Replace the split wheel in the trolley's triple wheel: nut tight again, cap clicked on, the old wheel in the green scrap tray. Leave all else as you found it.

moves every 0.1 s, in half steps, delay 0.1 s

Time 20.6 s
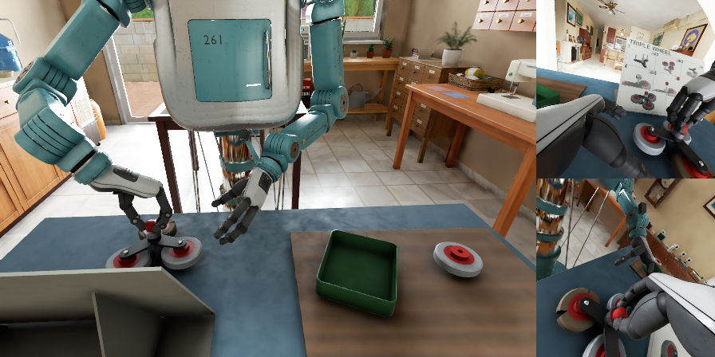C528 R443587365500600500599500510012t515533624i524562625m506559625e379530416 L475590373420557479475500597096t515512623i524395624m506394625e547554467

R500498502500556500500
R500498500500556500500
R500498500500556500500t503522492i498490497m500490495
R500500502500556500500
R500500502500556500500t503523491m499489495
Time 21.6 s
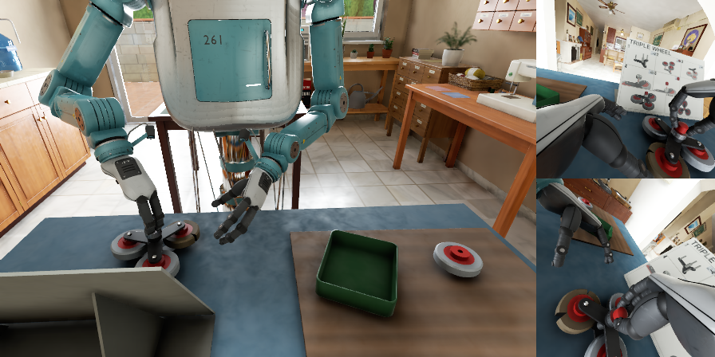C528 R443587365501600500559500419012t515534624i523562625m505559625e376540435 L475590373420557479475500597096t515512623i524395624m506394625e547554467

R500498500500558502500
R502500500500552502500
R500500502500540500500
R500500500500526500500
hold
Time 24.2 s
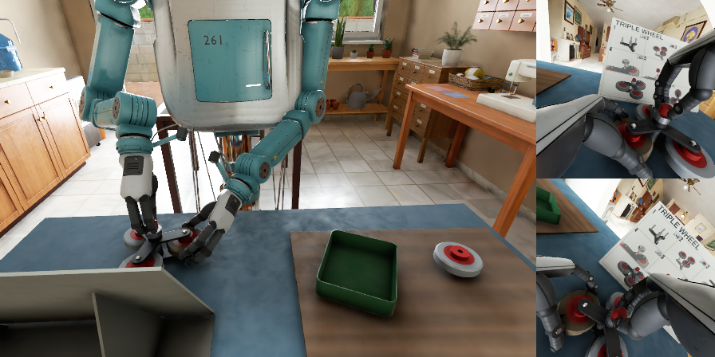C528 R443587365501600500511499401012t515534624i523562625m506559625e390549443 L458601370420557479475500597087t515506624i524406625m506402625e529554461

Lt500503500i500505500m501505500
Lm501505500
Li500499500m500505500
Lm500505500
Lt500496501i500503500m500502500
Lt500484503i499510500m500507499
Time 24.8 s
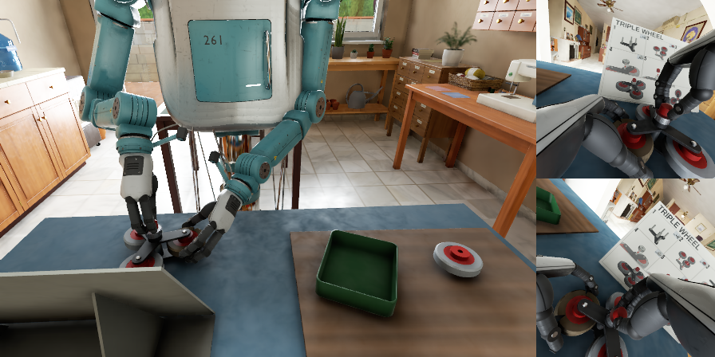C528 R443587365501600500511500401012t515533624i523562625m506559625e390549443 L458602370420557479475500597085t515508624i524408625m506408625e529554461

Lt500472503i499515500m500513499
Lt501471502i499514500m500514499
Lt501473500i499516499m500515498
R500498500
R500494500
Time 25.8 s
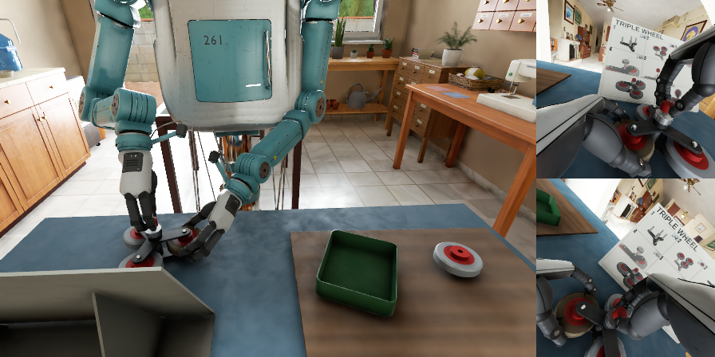C528 R443584366501600499511499401011t516534624i523562625m506559625e390549442 L458602370420557479475500597073t516500626i524413625m507412625e529554461

R500496500
hold
Rt503525490i498486495m499489495
hold
R500498500t502523491i498487495m499490495
R496486498t502519493i499489496m500491496
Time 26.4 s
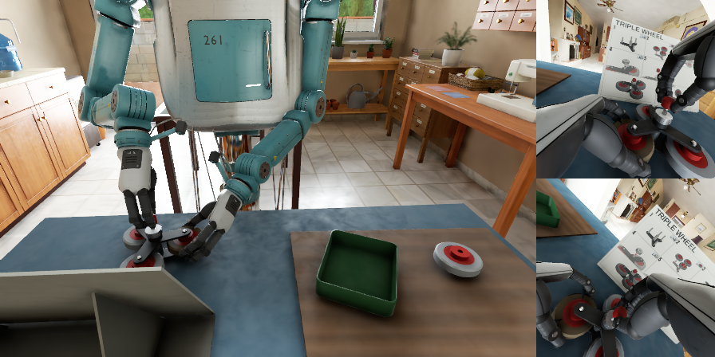C528 R443583365501600500511500401011t516534624i524562625m506559625e390549442 L458602370420557479475500597073t516501626i524413625m507412625e529554461

R486476494500496500500t501515495i499491497m500494498
R462480484500488500500t501510498i499494498m500496499
R436494473500482500500t500509498
R422510465500478500500m500496498 L500500500
R420524465500478500500
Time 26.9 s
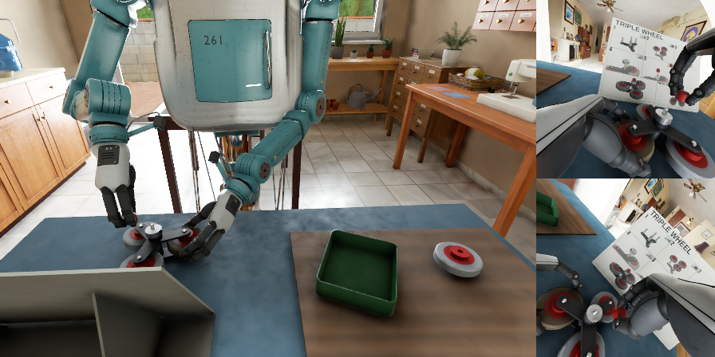C528 R433580361500600500521500402013t516533625i524562625m506559626e382545440 L458602370420557479475500597073t516501626i524413625m507412625e529554461

R424544467500478500500t501511496
R430562471500480500500t501512496i499494498m500495498
R444568477500484500500
R460568482500490500500i499493498
R478560490500494500500
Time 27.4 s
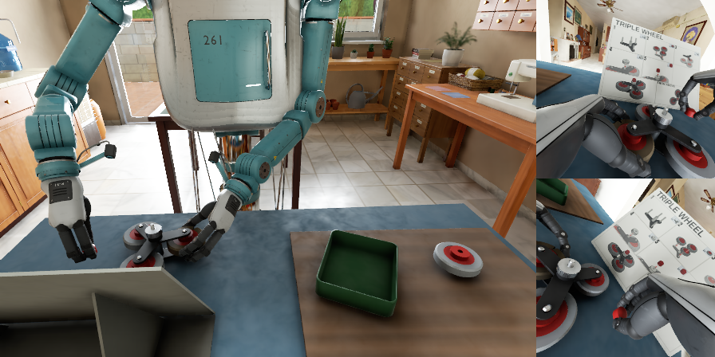C528 R416592354500600500537500407013t516533624i524563625m506559626e371537438 L458602370420557479475500597073t516501626i524413625m507412625e529554461

R492548496
R500534500
R502524502
R500512502
hold
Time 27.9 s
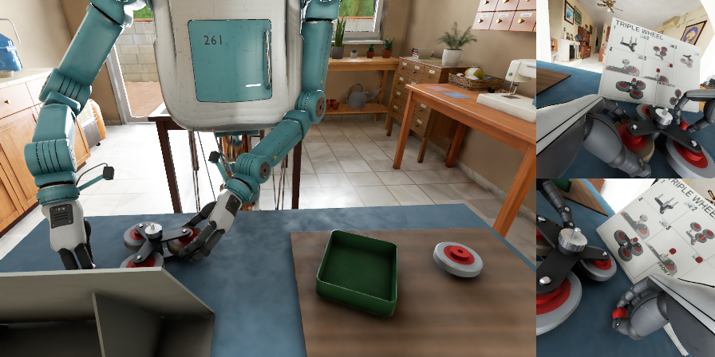C528 R413605353500600501539501408013t516533624i524562625m506559626e373538438 L458602370420557479475500597073t516501626i524413625m507412625e529554461

R500500500
Rt501509497i499494498m499496498
Rt501507498i499496499m500497499
R500500500500502500500t500502500i500499500m500499500
Rt500499500i500501500m500501500
R500500500500502500500i500501500m500502500
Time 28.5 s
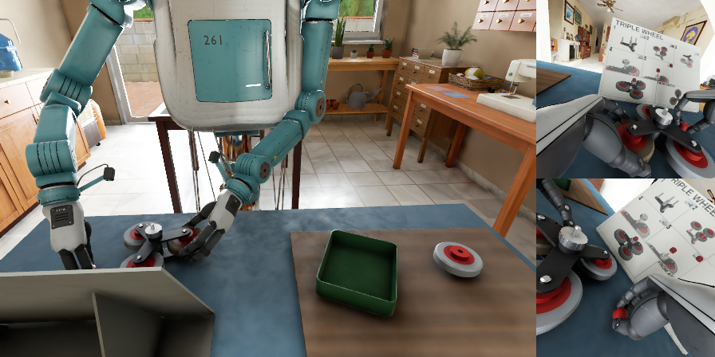C528 R413605353500600500539500408015t516532624i524563625m506560626e373539438 L458602370420557479475500597073t516501626i524413625m507412625e529554461

R500500500500504500500t500499500i500502500m500502500
Rt500498500i500503500m500503500
R500496500500502500500t500494500i500506500m500508500
R500482500t500489500i500511500m500513500
R500462500t500489500m500512500 Lt499474500i499514499
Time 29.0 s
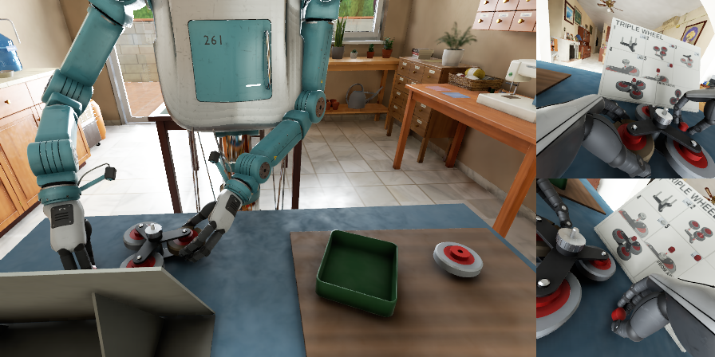C528 R413604353500600500536500407024t515528624i524568625m506566626e374539438 L458602370420557479475500597073t516501626i524413625m507412625e529554461

R500442500i500505500
R500428500
R500422500500502500500
R504426502500504500500
R516444506500514500500
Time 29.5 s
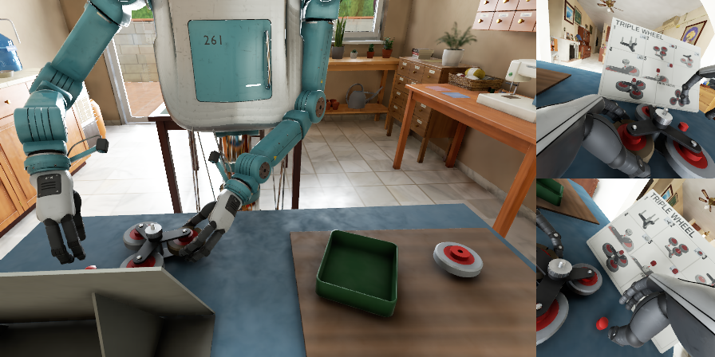C528 R413587353500600500535500406042t515518624i524575625m506576626e369535438 L458602370420557479475500597073t515501625i524414625m507412625e529554461

R526464512500526500500
R532482514500534500500 Lt501473501m499513499
R534494514500536500500
R534500516502536500500
R534502516502536500500
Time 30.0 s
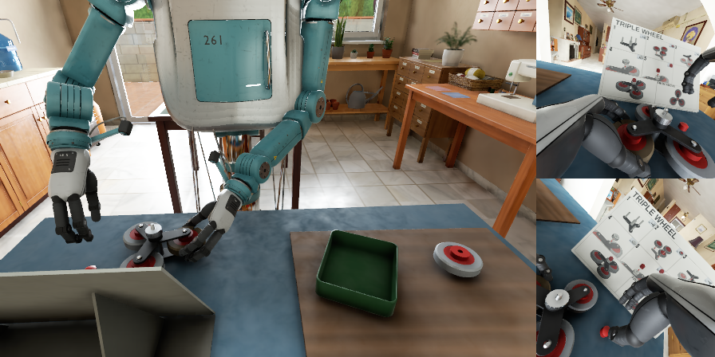C528 R421580356500600500510500400042t515518624i524575625m506576626e374540439 L458601370420557479475500597073t515501626i524414625m506412625e529554461

R536500514500536500500
R536500514500536502500
R534500514500536502500
R534500514500536500500
R534500516500536500500
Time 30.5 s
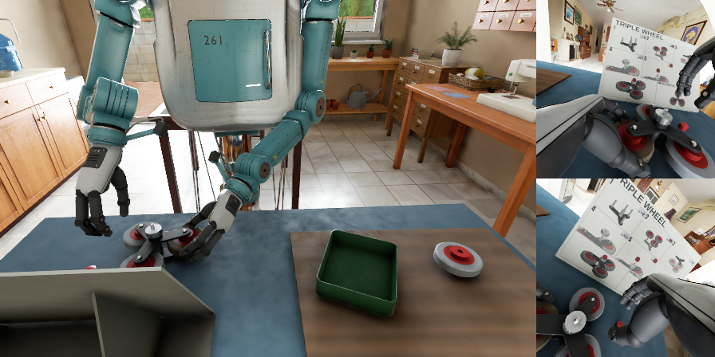C528 R429580360500600500479500402042t515518624i524575625m506576626e390548440 L458601370420557479475500597073t515501626i524414625m506412625e529554461

R534502516500536500500
R534500514500536502500
R536500514500536502500
R536502514500536500500
R532508516500534500500
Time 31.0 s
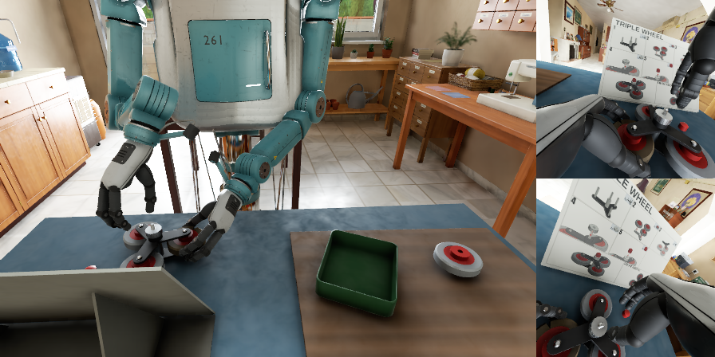C528 R439580364500600500445500417042t515518624i524575625m506576626e407553439 L458601370420557479475500597073t515501626i524414625m506412625e529554461

R524528512500524500500e534502502
R514548506500514500500
R504550502
R500538500
R500520500
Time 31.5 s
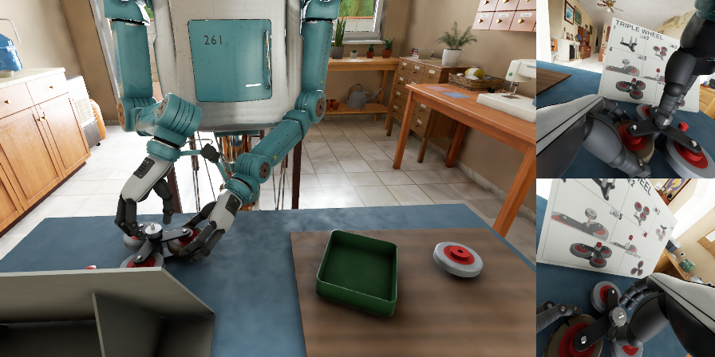C528 R443589366500600500432500427042t515518624i524575625m506576626e415553441 L458601370420557479475500597073t515501626i524414625m506412625e529554461

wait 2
R500500500
Rt500504500i500497500m500496500
Rt500506500i500495500m500494500 Lt502473500
R500500500500498500500i500495500
Rt500505500i500495500m500494500
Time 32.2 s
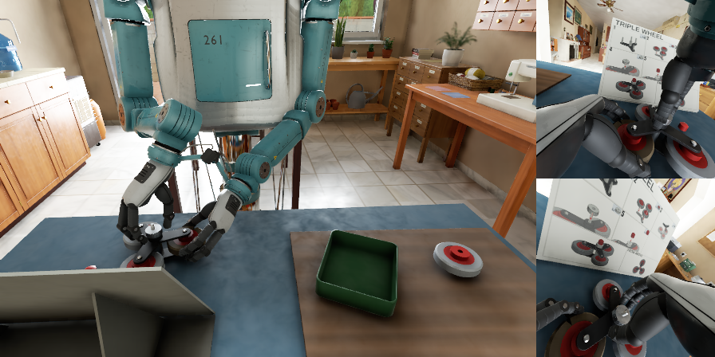C528 R443591366501600499432500426039t515520624i524574625m506574626e415554441 L458601370420557479475500597073t515501626i524414625m506412625e529554461

R500500500500496500500t500504500i500495500m500494500
Rt500504500i500495500m500494500
R500500500502496500500t500504500i500495500m500494500
Rt499499500i500494500m500499499
R500500502500498500500t500508498i499496499m500495498
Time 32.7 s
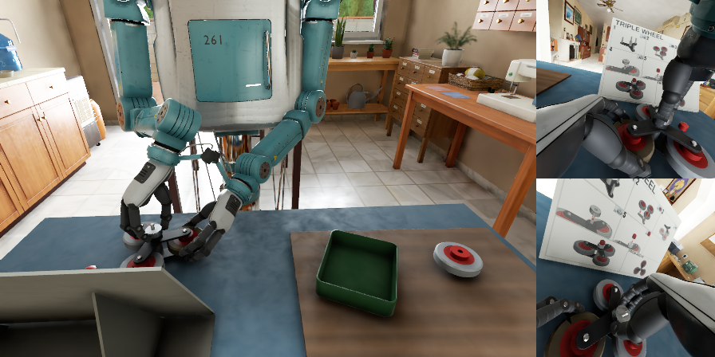C528 R443591366500600500434500425025t516526625i524566626m506566626e414554441 L458602370420557479475500597073t516501625i524414625m506412625e529554461

R500500502500498500500t501517495i498493497m500491496
R500500502500492500500t502525492i498490496m500488495
R500500500500474500500i498489496e460496496
R500500500500454500500m499488495
R498500500500444500500i498488497
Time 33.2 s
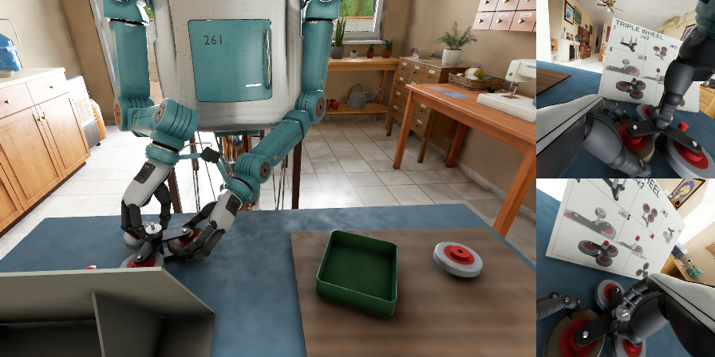C528 R443591366500600500442500419022t517528624i524565625m507565625e410553441 L458602370420557479475500597073t516501625i524414625m506412625e529554461

R498500500500442500500e428486499
R498500500500442500500
R498500500500442500500
R498500500500442498500
R498500500500438498500t499523493i499488496
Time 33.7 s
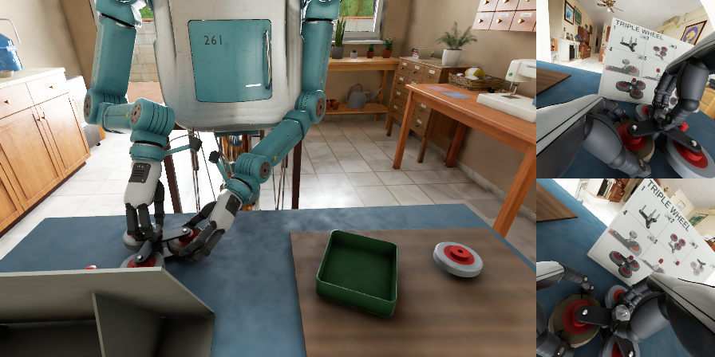C528 R443591366500600500491500400022t517528624i523565626m506564625e392549441 L458602370420557479475500597073t516501625i524414625m506412625e529554461

R498500500500422500500 Lt500473501
R498500500500404500500
R498500500502396500500
R498500500502398498500
R496500498500404498500
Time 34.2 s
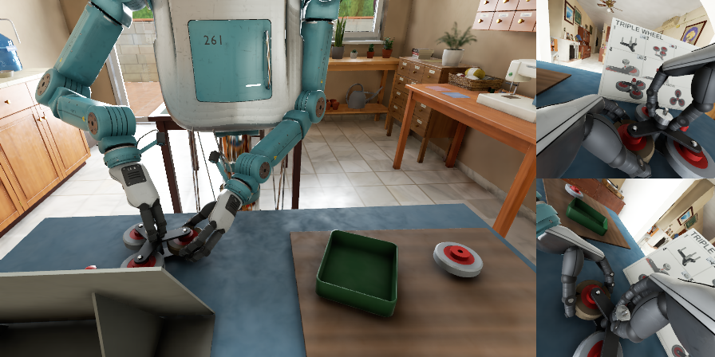C528 R443591366499600500555500416022t516528624i524565625m506564625e373536431 L458601370420557479475500597073t515501626i524414625m506412625e529554461

R496500498500408498500
R498500496500404500500
R498500496500398500500
R500498496500394498500
R500498496500394498500
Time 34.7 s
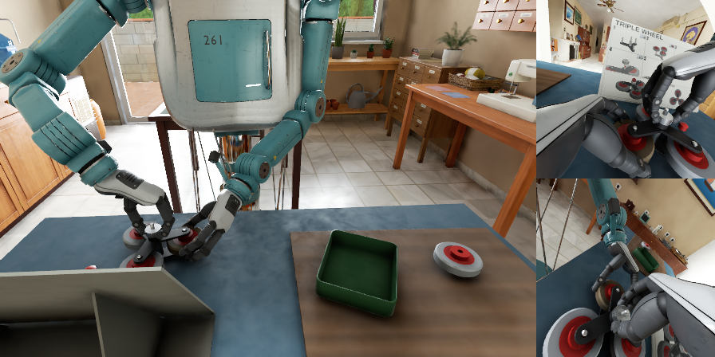C528 R443591366499600500600501490022t516528624i524565625m506564625e374526415 L458601370420557479475500597073t515501626i524414625m506412625e529554461

R502498496500392500500
R502498498500392502500
R502498498500406502500
R502498498500424502500e568476459
R502498498500452500500
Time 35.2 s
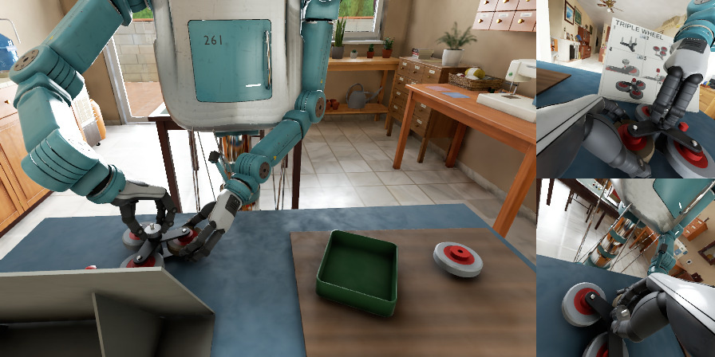C528 R443591365500600500559500581022t516528624i524565625m506565625e395523399 L458602370420557479475500597073t515501626i524414625m506412625e529554461

R500498498500478500500
hold
hold
R500498500500502502500t500516495i499492497m500492497
Rt500505499i500498499m500498499
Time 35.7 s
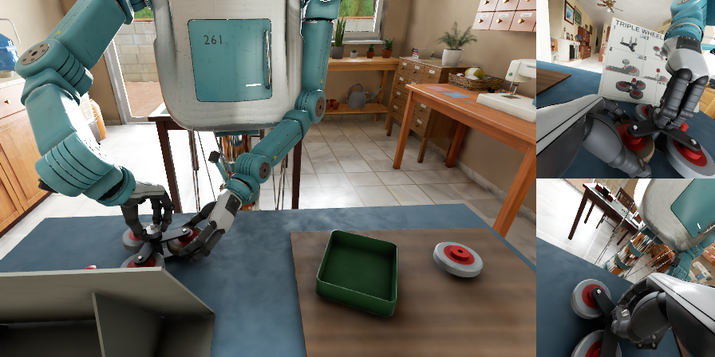C528 R443591365500600500540500592022t515528624i524565625m506565625e400520396 L458602370420557479475500597073t515501626i524414625m506412625e529554461

R500500500500504500500t500499500i500501500m500501500
R500500500500508500500t500499500i500501500m500501500
R500500502502526500500t500498500i500502500m500501500
R500500502502548500500t500498500i500502500m500502500
R500500500500572500500t500494499i500506500m500506499 Lt499473501i499513500m500512498
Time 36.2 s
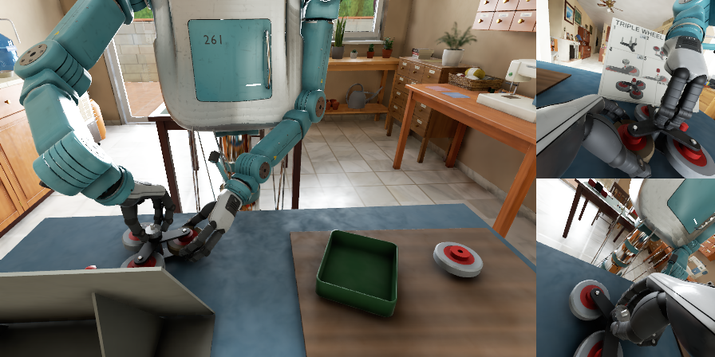C528 R443591365499600500545501589026t515526625i525567625m506567626e398521397 L458602370420557479475500597073t515501626i524414625m506412625e529554461

R500500500500592500500t500495499
R498500500500600498500t500496500i499504500e411510557
R498500500500602498500t500499500m501502500
R500500502500604500500
R500498502500602500500
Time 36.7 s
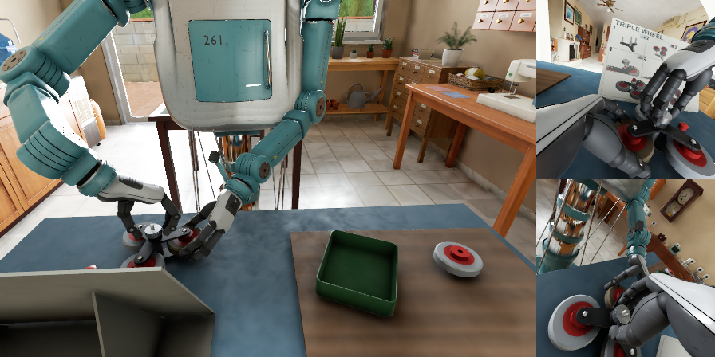C528 R443591365499600501597501525038t515520624i524573625m506573625e379524409 L458601370420557479475500597073t515501626i524414626m507412625e529554461

R502498502498598498500e455508556
R502500502498592498500
R502502502500590498500e493536556
R502500500500592500500
R502500500498596500500
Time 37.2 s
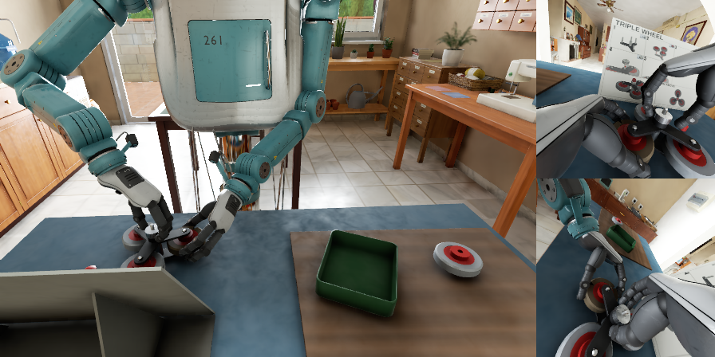C528 R443591366500600501581501441037t515520624i524573625m507573625e369528424 L458601370420557479475500597073t515501626i524414626m507412625e529554461

R502500498498600500500
R500500500500602502500
R500500500500604502500
R500502500500604502500
R502502500500604502500
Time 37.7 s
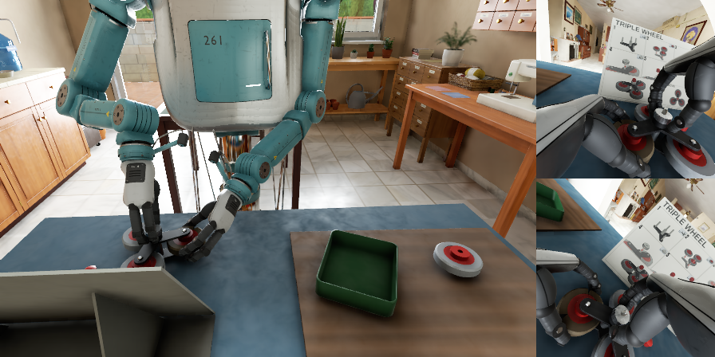C528 R443590365501600500503500400037t515520624i524573625m507573625e385545437 L458601370420557479475500597073t515501626i524414626m507412625e529554461

R502502502500594504500 Lt501473500
R502500504500576504500e588514491
R502500502502550502500
R502500500502522502500
hold
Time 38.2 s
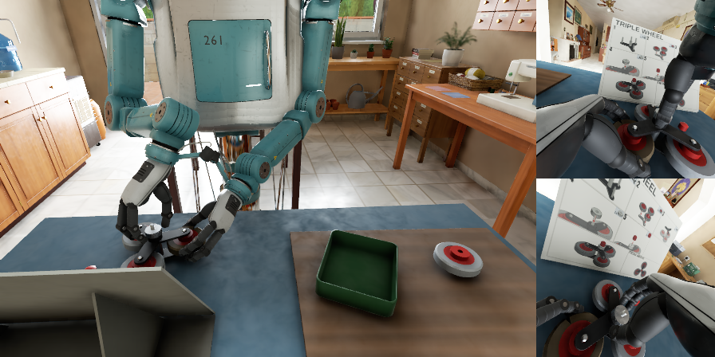C528 R443590366501600500434500425037t515520624i524573625m507573625e409552438 L458601370420557479475500597073t515501625i524414626m507412625e529554461

hold
R502502502500498500500t500502500i500498500m500498500
Rt500504500i500496500m500496500
R500500500500496500500i500496500m500496500
Rt500504500i500496500m500496500
